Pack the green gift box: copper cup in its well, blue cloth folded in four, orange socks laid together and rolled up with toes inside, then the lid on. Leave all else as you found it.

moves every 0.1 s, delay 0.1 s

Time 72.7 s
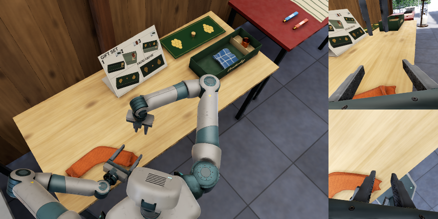C561 R482820391500600500597500475040e562755418 L470836370546532583587500451100e360787314

L493507497497495502500e503502503
L496504498498497501500e502500502
L498502498e500499501
Le500498501
hold
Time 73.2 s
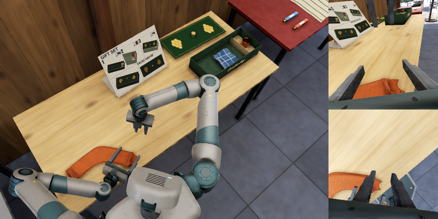C561 R482820391500600500597500475040e562755418 L467840369540536584591500458100e361788315

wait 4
L499500499
hold
hold
hold
L500514499
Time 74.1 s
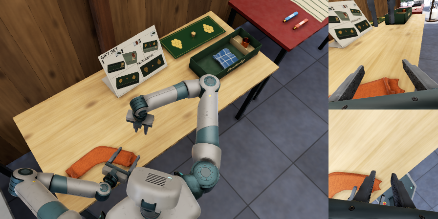C561 R482820391500600500597500475040e562755418 L467840369540536585591500458100e361788315

L501529499500499500500e503527486
L501543498e504540477
L500546498
R500499499 L500538498501499500500
L500527499
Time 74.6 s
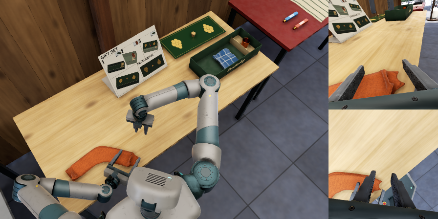C561 R482820391500600500597500475040e562755418 L467851369539536585591500458100e362797310

L500516499
L499508499500500500480
L496504500
L493504502498500500473
L489504504
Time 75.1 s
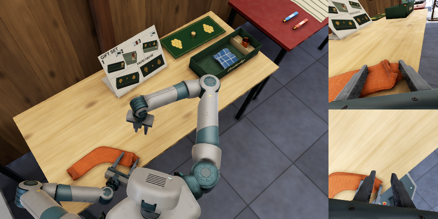C561 R482820391500600500597500475040e562755418 L466857369538534586591501459080e362803307

L488504504498500499490
L485504505498500499490e491487497
L485504505498500499490
L484504505498500500490
L485504505498499500490
